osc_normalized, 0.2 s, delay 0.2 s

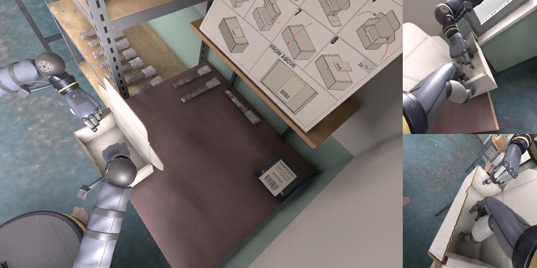R 586 -16 798, 10 -1 -100, 3 100 0, 39, tips 17 10 125, 15 84 125, 6 43 74, -10 40 66, -21 39 59. L 577 140 836, 1 -19 -98, -16 97 -19, 0, tips 17 -39 122, 16 -58 123, 7 -45 63, -10 -43 56, -22 -42 51. Base. Camera 582 -327 1528, 37 30 -88, 78 -61 13

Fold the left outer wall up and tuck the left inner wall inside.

[0.000, 0.000, 0.000, 0.000, 0.000, 0.000, 0.23, 0.000, 0.000, 0.000, 0.000, 0.000, 0.000, 0.000, 0.000, 0.000, 0.000, 0.000, 0.000, 0.000, 0.000, 0.000, 0.002, 0.001, 0.001, -0.132, 0.000, -0.004, 1.00, 0.000, 0.000, 0.000, 0.002, 0.007, -0.003, 0.000, 0.000, 0.000, 0.000, 0.000, 0.000, 0.000, 0.000, 0.000, 0.000, 0.000, 0.000]
